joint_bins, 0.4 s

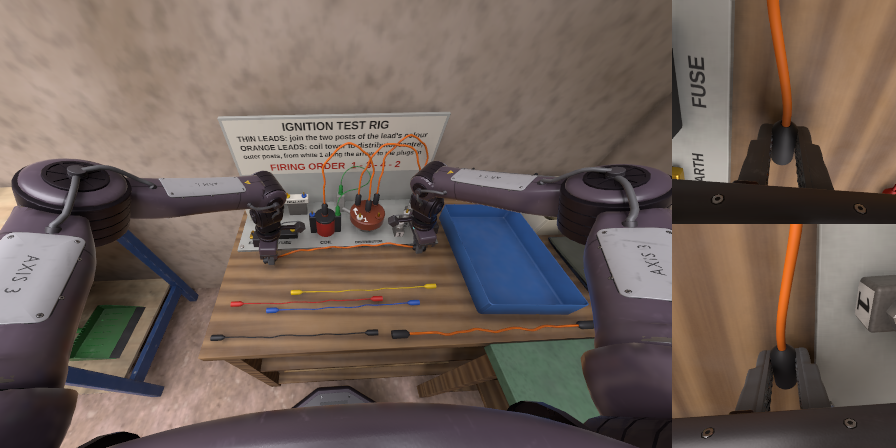R joints 92 35 -120 72 -69 3 -143, 562 -305 32, 0 -15 -99, 100 1 0, 19. L joints 95 20 -124 74 -67 8 -121, 547 178 32, -1 15 -99, -100 -6 0, 19. Torso joints 736. Base. Head -3 48. Camera 137 -6 645, 66 -4 -75, -6 -100 0

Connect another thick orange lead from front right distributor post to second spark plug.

122 169 153 135 153 180 105 0 124 184 154 160 172 145 116 0 128 128 128 128 128 128
